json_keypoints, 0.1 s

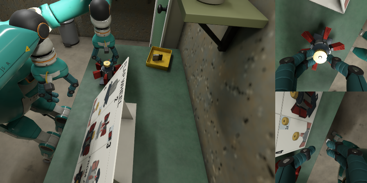R 380 -142 170, -1 0 -100, -87 -48 1, 26, tips 0 -22 145, 12 21 146, -12 21 147. L 457 111 115, 0 0 -100, -94 -35 0, 24, tips 0 21 145, 12 -22 147, -12 -19 146. Base. Camera 644 -435 591, -4 64 -77, 99 13 6
{"right": {"points": [380.8, -141.9, 289.8, 400.1, -131.4, 169.7, 360.0, -153.6, 170.0], "thumb": [0.0, -22.2, 145.3], "index": [11.5, 20.7, 146.2], "middle": [-11.5, 20.9, 146.5]}, "left": {"points": [456.5, 110.9, 234.9, 436.2, 103.2, 114.8, 477.3, 118.8, 114.9], "thumb": [0.0, 20.6, 144.7], "index": [11.5, -21.9, 146.5], "middle": [-11.5, -19.0, 145.8]}, "base": [0.0, 0.0, 0.000]}

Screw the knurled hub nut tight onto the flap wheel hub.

{"right": {"points": [380.9, -141.9, 289.8, 400.2, -131.4, 169.6, 360.2, -153.6, 169.9], "thumb": [0.0, -22.3, 145.3], "index": [11.5, 20.2, 146.4], "middle": [-11.5, 21.0, 146.5]}, "left": {"points": [457.4, 110.5, 233.8, 444.2, 108.4, 113.8, 471.0, 112.8, 113.9], "thumb": [0.0, -4.4, 133.7], "index": [11.5, 0.1, 138.5], "middle": [-11.5, 0.0, 138.8]}}
